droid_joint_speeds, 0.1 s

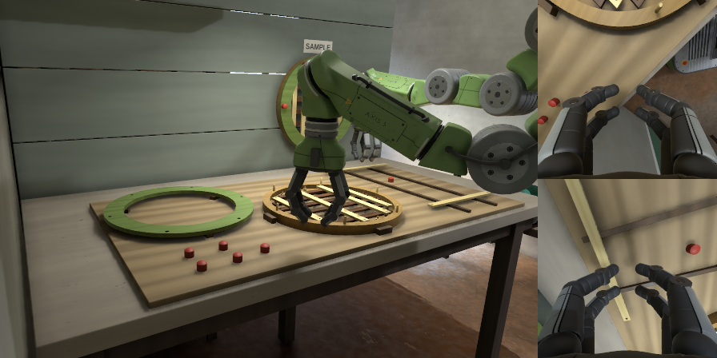R joints 57 33 49 16 139 120 -30, 390 -676 73, 0 1 -100, -37 93 1, 22, tips 18 -19 147, 18 19 146, -18 19 147, -18 -19 146. L joints -21 40 4 73 108 162 114, 587 4 91, 0 0 -100, -97 25 0, 24, tips 18 20 147, 18 -20 146, -18 -19 146, -18 20 146. Torso joints 670. Base. Camera 636 739 350, 6 -97 -25, -100 -7 3

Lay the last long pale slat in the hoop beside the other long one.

[0.13, 0.92, -1.24, 0.10, 0.14, -0.30, -0.58, 0.83, 0.000, 0.000, 0.000, 0.000, 0.000, 0.000, 0.000, 0.000, 0.000, 0.000, 0.000, 0.000, 0.00, -0.14, 0.26, -0.15, 0.13, -0.13, 0.12, 0.81, 0.000, 0.000, 0.000, 0.000, 0.000, 0.000, 0.000, 0.000, 0.000, 0.000, 0.000, 0.000, 0.006, 0.000, 0.000, 0.00]
